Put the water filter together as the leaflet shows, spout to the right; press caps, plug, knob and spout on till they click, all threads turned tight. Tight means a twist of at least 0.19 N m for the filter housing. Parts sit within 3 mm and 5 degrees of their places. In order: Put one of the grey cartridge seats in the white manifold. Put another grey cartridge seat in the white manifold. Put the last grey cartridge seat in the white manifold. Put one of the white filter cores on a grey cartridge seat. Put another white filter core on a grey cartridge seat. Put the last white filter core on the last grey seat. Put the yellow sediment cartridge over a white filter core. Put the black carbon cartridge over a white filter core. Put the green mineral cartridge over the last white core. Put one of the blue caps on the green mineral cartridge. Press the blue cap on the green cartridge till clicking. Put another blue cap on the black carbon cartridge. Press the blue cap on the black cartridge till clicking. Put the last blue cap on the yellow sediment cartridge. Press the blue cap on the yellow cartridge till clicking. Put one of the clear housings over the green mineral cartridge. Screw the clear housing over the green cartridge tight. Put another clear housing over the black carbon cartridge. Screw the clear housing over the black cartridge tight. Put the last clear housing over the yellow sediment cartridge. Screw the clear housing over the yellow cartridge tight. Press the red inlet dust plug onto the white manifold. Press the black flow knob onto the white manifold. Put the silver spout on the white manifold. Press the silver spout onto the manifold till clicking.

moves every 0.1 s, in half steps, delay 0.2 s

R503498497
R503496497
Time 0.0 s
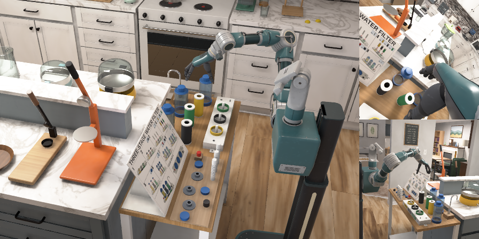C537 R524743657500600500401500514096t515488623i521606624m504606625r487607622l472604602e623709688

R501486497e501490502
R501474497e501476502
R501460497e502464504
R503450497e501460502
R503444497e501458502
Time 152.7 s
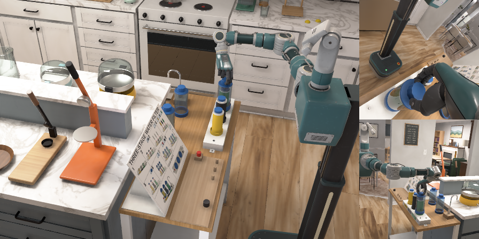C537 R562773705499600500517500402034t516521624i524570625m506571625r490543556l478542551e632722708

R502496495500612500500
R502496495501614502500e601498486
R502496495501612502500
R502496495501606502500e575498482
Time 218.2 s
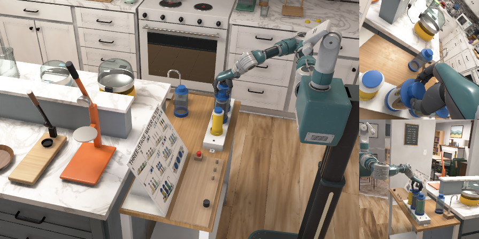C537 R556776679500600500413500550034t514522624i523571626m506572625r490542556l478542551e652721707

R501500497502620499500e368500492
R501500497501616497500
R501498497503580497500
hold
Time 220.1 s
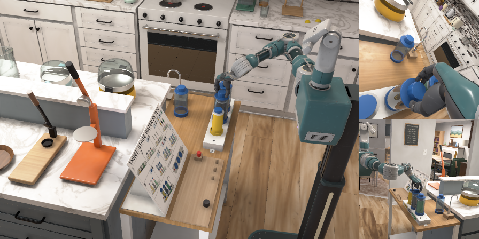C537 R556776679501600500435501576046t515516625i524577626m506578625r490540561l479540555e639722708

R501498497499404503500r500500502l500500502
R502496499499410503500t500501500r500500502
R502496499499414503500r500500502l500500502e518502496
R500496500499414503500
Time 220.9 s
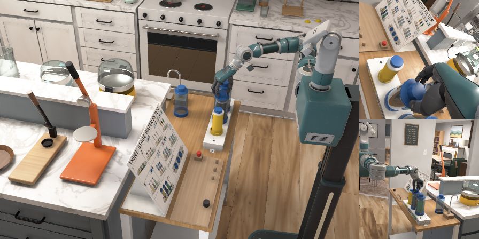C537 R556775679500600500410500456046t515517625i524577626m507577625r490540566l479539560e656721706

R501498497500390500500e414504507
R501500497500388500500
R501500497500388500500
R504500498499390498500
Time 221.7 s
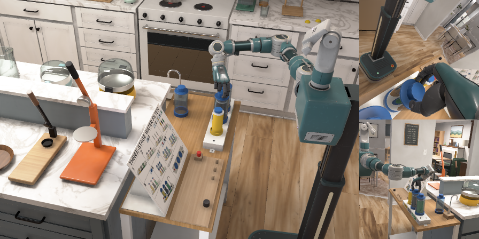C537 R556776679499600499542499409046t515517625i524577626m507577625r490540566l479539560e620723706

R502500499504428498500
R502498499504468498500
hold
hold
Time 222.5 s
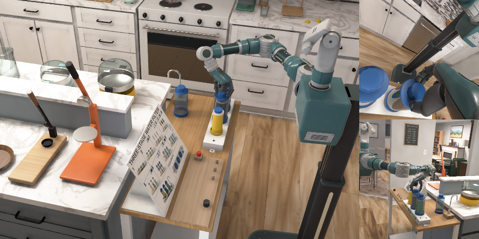C537 R556776680500600499586499450046t515517625i524577626m507577625r490540566l479539560e610722703

R503498497500506500500t500500499i500493500m500495500
R504498498500508500500t501509498i500495499m500496499
R501498497501516502500t503526493i499488496m499489496r500500498l500501498
R501500497501552502500t505542485i497481494m499483493r500500497l501500497
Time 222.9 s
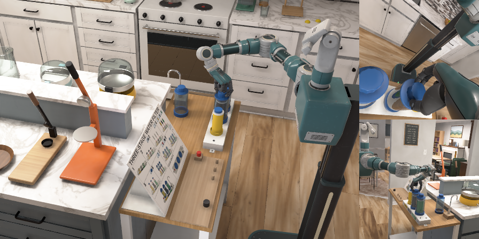C537 R556776679501600499585499448037t515519625i524571626m507572626r490540566l479539560e610722703

R503498497501590502500t506544482i497479493m499480492l501501497
R503498497500614500500t505544481i497477492m499479491r500500497l501501497
R503498497500618500500r500500497
R502498495500618500500l500500498
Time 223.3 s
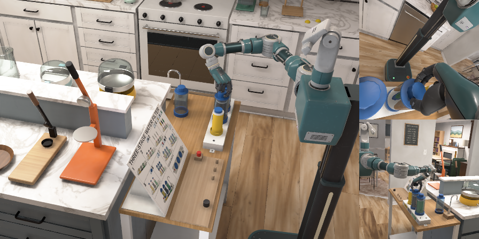C537 R556776680500600500564500423033t515522624i524570625m506571625r490540563l479539557e616723705

R502498495501618502500r500500497l500500498
R502498495501618502500
R502498495499614503500r500501497l500501498
R500496496499596503500e582496493
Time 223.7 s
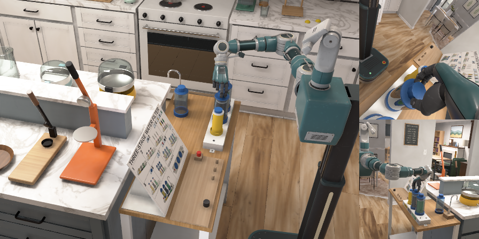C537 R556776679500600500488500401033t514523624i525570625m505571625r490540560l479540554e635723708

R500496496499574503500
R500496496501562502500t507543481r499501499l500501498
R501496497501560502500
R501496497501560502500
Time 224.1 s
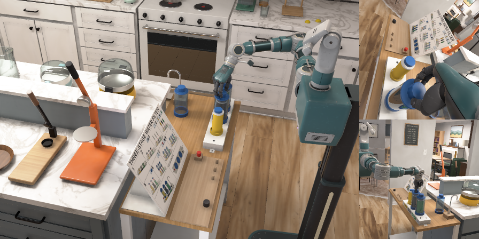C537 R556776679500600500428500430032t513523624i525569625m505571625r490541557l479541552e651721707

R501496497500558500500t507543481i496477492r500502499
R501498497500558500500
R503498497500560500500
R502498495500560500500
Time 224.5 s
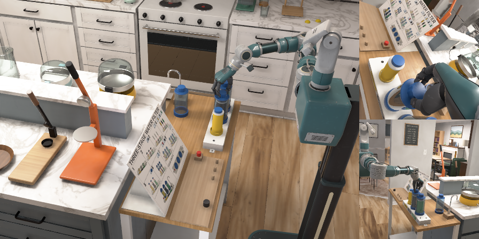C537 R556776679500600500406500465032t514523624i525570625m505571625r490542556l478542551e657720706

R502498495500560500500
R501498497500560500500
R501498497500560500500
R502496499501560502500t511543481i495477492m500478491
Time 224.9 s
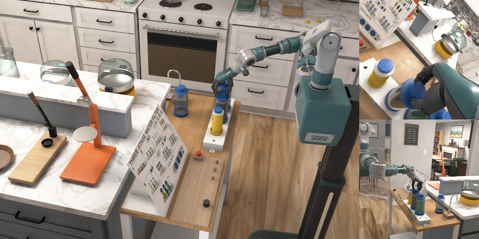C537 R556776679500600500400500505032t512523624i525569625m506571625r490543556l478542550e657719706

R502496499501558502500
R503496501500546500500
R504498498500488500500t515543481
hold
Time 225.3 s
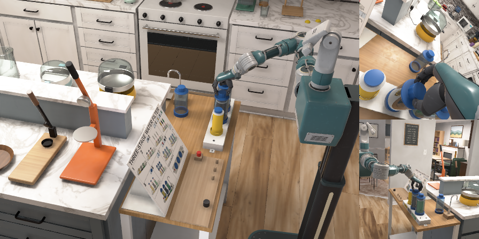C537 R555776679499600500410499543032t509523624i524569625m508572625r490543556l478542550e651721707

Rt516544480
Rt512543481
hold
R502498495500506500500
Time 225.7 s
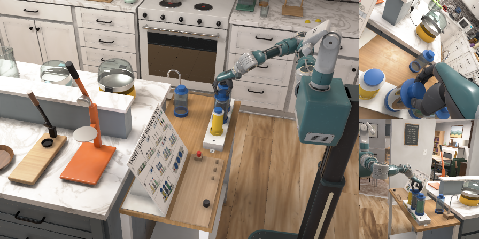C537 R555776679499600500407499538033t513523624i524570625m507572625r490543556l478542550e653720707

R502498495500526500500
R500498496499546498500
R501498497499558498500t515543480
R504498498501486502500
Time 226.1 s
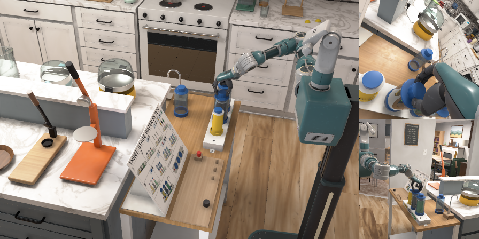C537 R555776679500600500412500547032t510523624i524570625m508572625r490543556l478542550e651721707

Rt522543480m497476490
Rt523545480
Rt517543480i496475491
R500498496
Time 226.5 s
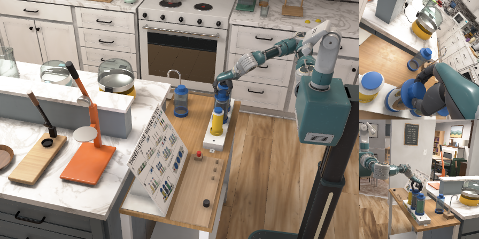C537 R555776679499600500410499545033t511524624i524570625m507572625r490543556l478542550e651721707

Rt512528491i497485496m499485495
Rt502505499i500497499m500497499
Rt500499500i500501500m500501500
Rt501499500i500502500m500501500
Rt501499500i500502500m500502500
Rt501499500i500502500m500502500
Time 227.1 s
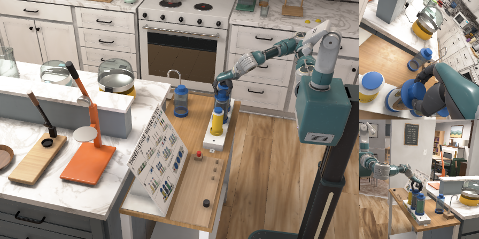C537 R555776679499600500411499545036t510521624i525571625m507573625r490543556l478542550e651721707

R501494497t502492500i500507500m500507500r500498502l500499502
R501484497t503488500i499511500m500511500r500499504l500499503
R501472497t503491500i499508500m500508500r500498507l501498506
R500458500t502497500m499502500l500499503
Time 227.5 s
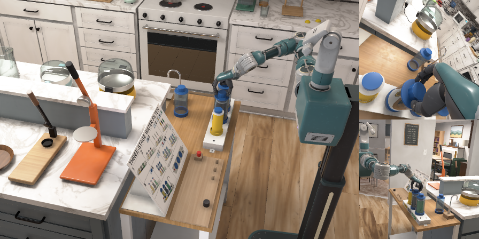C537 R555776679499600500411499545046t512516624i525577626m507579625r490542557l478541552e651721707

R487454506500492500500m499498500r500500504
R459466520502474499500r500500502l500500502
R432484534502454499500r500500502
R415498546501444497500
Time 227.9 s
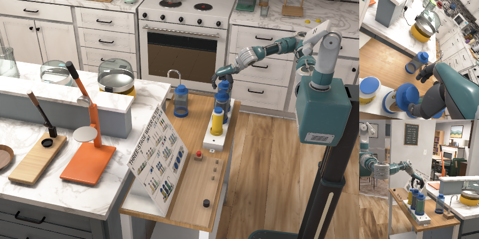C537 R554768680499600500409499542057t514511624i524582626m506583625r490541563l478540555e651720707

R408504549500442500500r500500501l500500502
R405508548500440500500r500499501
R406512550501440502500
R406512550501440502500l501500501e405516493
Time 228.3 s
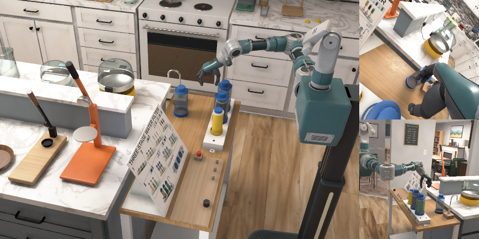C537 R536768689501600500400501505057t514511624i524582626m506583625r490541565l478540558e642723708

R408514549501442502500
R413512547501444502500l501499501
R423518543501448502500
R436526534503456501500
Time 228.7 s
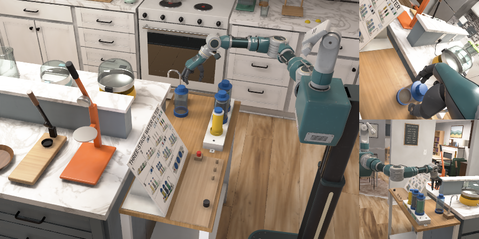C537 R517770699501600500406501465057t514511624i524582626m506583625r490540566l479540559e623726706

R454534524503466501500
R477534512503482501500
R495528504
R504516498
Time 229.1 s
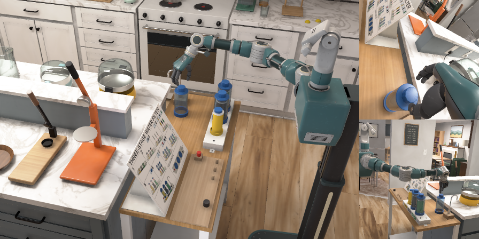C537 R505776706500600500420500440057t514511624i524582626m506583625r490540566l479539560e601730699

hold
R501498497500500500500
hold
hold
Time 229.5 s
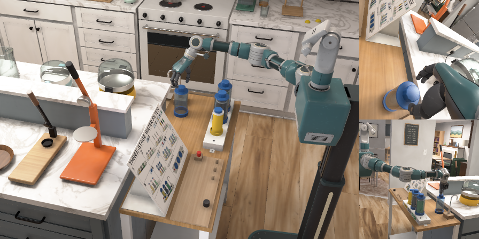C537 R505779707500600500420500440057t514511624i524582626m506583625r490540566l479539560e599732698

hold
hold
hold
R503496497
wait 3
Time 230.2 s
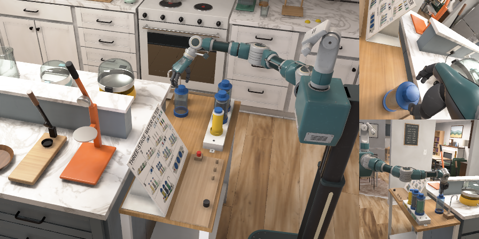C537 R504779707500600500420500439057t514511624i524582626m506583625r490540566l479539560e599732698

R505516496t501505501i500495500m500495500
R505534496
R505538496t500505500i500495500m500495500
R503528497t500504500i500495500m500495500
Rt500504500i500495500m500495500
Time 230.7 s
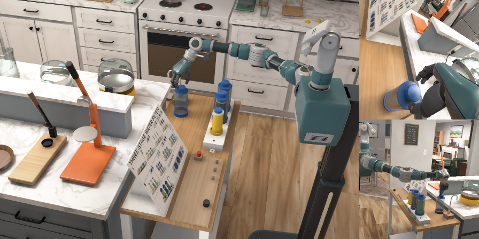C537 R505782707500600500420500439050t515514625i524579626m506579626r490540566l479539560e599733698

R503504497t500504500i500494500m500495500
Rt500504500i500494500m500495500
Rt500505500i500494500m500495500
Rt500504499i500498499m500498499l500500499
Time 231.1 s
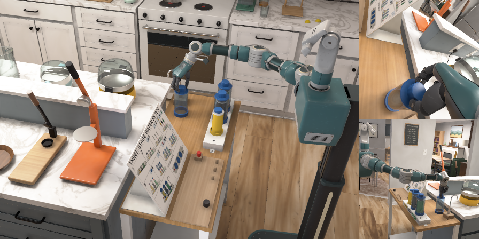C537 R505786707500600500420500439038t515519625i524572626m506573626r490540566l479539560e599735697

Rt501513498i499495499m500495498r500501498l500500498
Rt501521495i499491498m500492497r500500497l501500497
Rt501522495i499490498m500490497r500500497
Rt501522494i499488497m500488496r500500497l501500497
R503490497r500500497
R503478497i498488497r500500497l500500498
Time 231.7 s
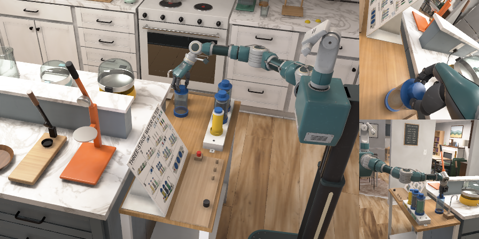C537 R505786707500600500420500439034t515521624i524570626m506571625r490540563l479539557e599735697

R509454490500490500500r500500497l500500498
R521428473500472500500
R534408459500454500500t502522494r500501497l500501498e498466501
R545400448500440500500e493462499
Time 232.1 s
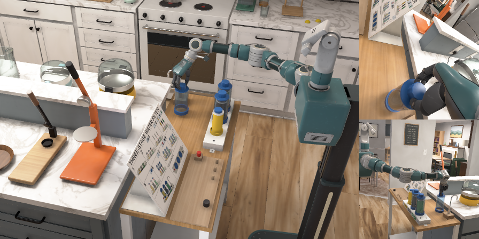C537 R505781706500600500423500436034t515521624i524570625m506571625r490540559l479539554e599734698

R550400443500434500500e485464496
R551400441500430500500r499501499l500501499e479464492
R550402439499428498500
R550400439499428498500
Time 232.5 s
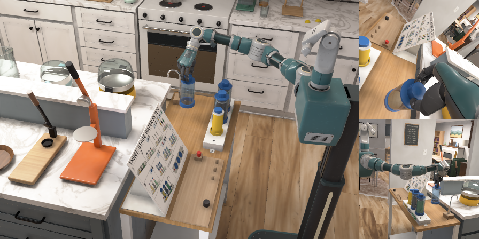C537 R515760695499600501460500408034t515522624i524570625m506571625r490541557l479540552e599725698

R554406433499428498500r500501499l500501499
R560416428499426498500
R566430421500424500500e498454495
R572444414500424500500e513430501
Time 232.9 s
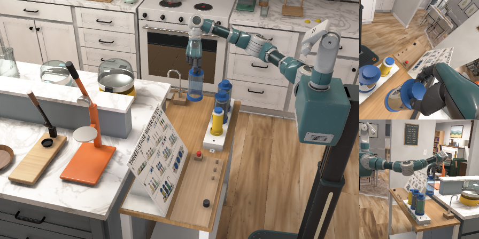C537 R524743684499600501503501400034t515522624i524570625m506571625r490542556l478541551e595720696

R578460409499426498500e518424501
R582476408498428496500e519438498
R574492413498434496500e509458496
R563506424499444498500e501484497
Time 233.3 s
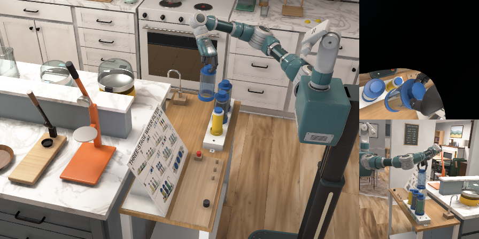C537 R538734668499600500552501414034t515522624i524570625m506571625r490542556l478542551e597709696

R544518446499462498500t503522495r500501500e497502499
R523526473499482498500e501508502
R508524492
hold
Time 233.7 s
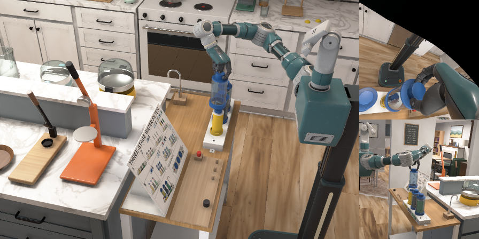C537 R549735655499600500577501437034t515521624i524570625m506571625r490542556l478542551e599704696

hold
R502498495
hold
hold
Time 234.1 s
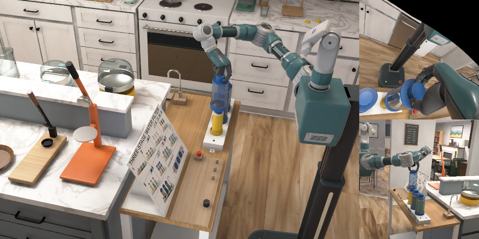C537 R549738655500600500578500437034t516521624i524570625m506571625r490543556l478542551e599705697

hold
hold
R501500497
hold
hold
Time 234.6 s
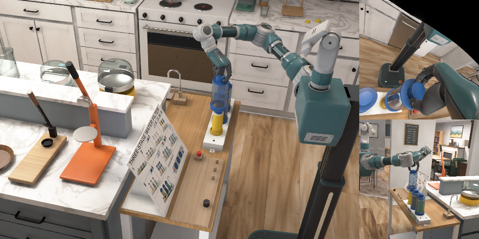C537 R549738655500600500578500437034t516521624i524570625m506571625r490543556l478542551e599705696

hold
R504504494
R506514493
R504528494
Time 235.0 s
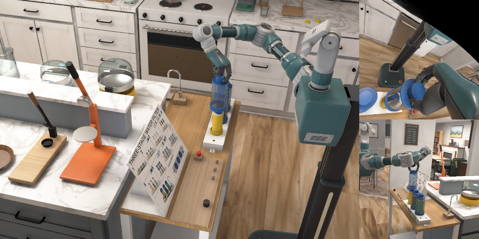C537 R549739655500600500578500437034t516521624i524570625m506571625r490543556l478542551e599705696

R503538497500498500500
R503552497500494500500
R503564497501490502500
R503578497501486502500e496522502
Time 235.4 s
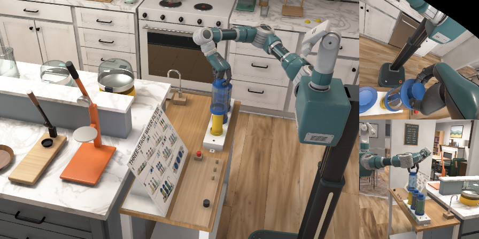C537 R549744654500600500578500437034t516521624i524570625m506571625r490543556l478542551e599707697

R503584497501484502500
R504578498500486500500
R504566498498488501500
R503548497498492501500
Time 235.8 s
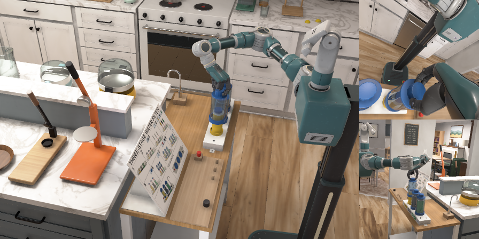C537 R549759654499600500583501444034t516521624i524570625m506571625r490543556l478542551e598712697

R503532497
R503514497
hold
hold
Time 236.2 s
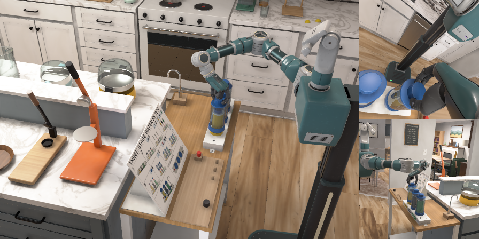C537 R549770654499600499586500449034t516521624i524570625m506571625r490543556l478542551e597716697

Rt501522494m500489497
hold
R501498497
R502502499
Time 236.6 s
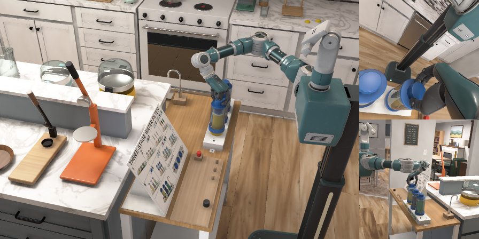C537 R549771654499600499586500449034t516521624i524570625m506571625r490543556l478542551e597717697

R502506499
R504506498
R503504497503506501500
R503502497503520501500
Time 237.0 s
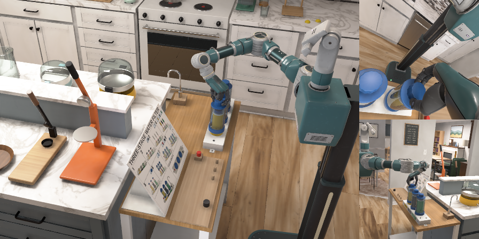C537 R549772654499600499586500449034t516521624i524570625m506571626r490543556l478542551e597717697

R503500497500532500500e523498512
R504502498498538501500
R501502497500544500500
R501502497500550500500
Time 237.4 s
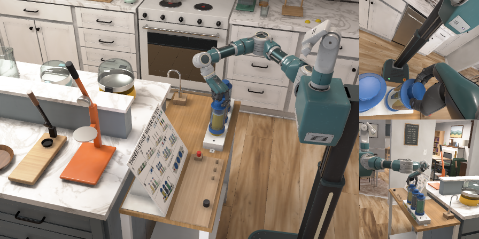C537 R549772654499600500578500437034t515521624i524570625m506571626r490543556l478542551e600717699

R503500497500564500500
R505500496501580502500
R504498498501594502500e581502526
R503498497501604502500
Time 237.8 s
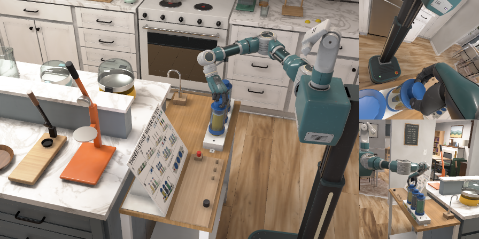C537 R549773654500600500548500412034t515522624i524570626m506571626r490543556l478542551e607718702

R503498497501608502500
R503498497501610502500
R503498497501606502500
R503498497501602502500
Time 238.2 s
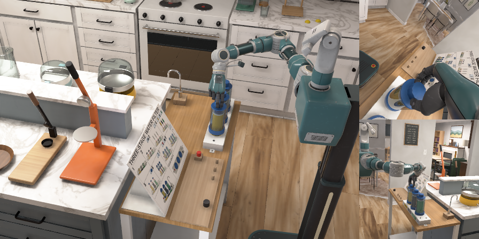C537 R549773654500600501479501402034t514522624i524570625m506571626r490543556l478542551e624719707

R503498497501596502500
R503498497500592500500
R503498497500588500500t504521495m499487496
R503500497500588500500
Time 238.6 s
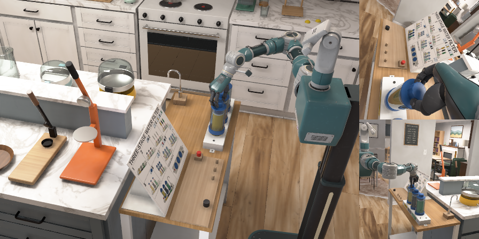C537 R549774653500600501421501439034t514522624i524570625m506572626r490543556l478542551e637721708

R502500495503590501500
R502500495502594499500
R502500495502600499500
R502500495502606499500e398478486
